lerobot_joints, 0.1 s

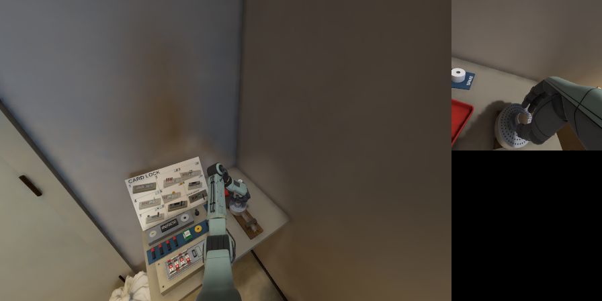R joints 1 39 70 -39 -109 82, 706 -139 985, 0 0 -100, -11 -99 0, 36, tips 19 29 148, 30 84 150, 8 84 150, -13 48 79. Torso joints 710. Base. Camera 119 -9 1711, 84 -8 -54, -10 -100 0
{"j1.pos": 1.3, "j2.pos": 39.3, "j3.pos": 70.5, "j4.pos": -39.4, "j5.pos": -108.7, "j6.pos": 81.5, "grip.pos": 31, "thumb_x.pos": 19.4, "thumb_y.pos": 29.1, "thumb_z.pos": 148.3, "index_x.pos": 30.5, "index_y.pos": 84.2, "index_z.pos": 149.8, "middle_x.pos": 8.1, "middle_y.pos": 84.0, "middle_z.pos": 149.5, "ring_x.pos": -13.5, "ring_y.pos": 48.5, "ring_z.pos": 79.5, "t1.pos": 709.9, "forward.pos": 0.0, "left.pos": 0.0, "turn_left.pos": 0.0}

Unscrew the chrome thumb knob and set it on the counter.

{"j1.pos": 1.3, "j2.pos": 38.8, "j3.pos": 69.7, "j4.pos": -39.1, "j5.pos": -107.8, "j6.pos": 82.2, "grip.pos": 28, "thumb_x.pos": 19.6, "thumb_y.pos": 29.6, "thumb_z.pos": 148.3, "index_x.pos": 30.5, "index_y.pos": 83.1, "index_z.pos": 149.8, "middle_x.pos": 8.1, "middle_y.pos": 83.8, "middle_z.pos": 149.6, "ring_x.pos": -13.4, "ring_y.pos": 48.5, "ring_z.pos": 79.4, "t1.pos": 710.0, "forward.pos": 0.0, "left.pos": 0.0, "turn_left.pos": 0.0}
